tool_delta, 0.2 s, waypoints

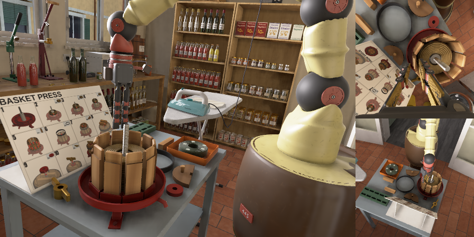R -162 237 701, 0 100 0, 46 0 -89, 26. Base. Camera 460, 3 29 96, 99 -11 0

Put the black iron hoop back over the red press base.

R513496490501500500487 B500500500
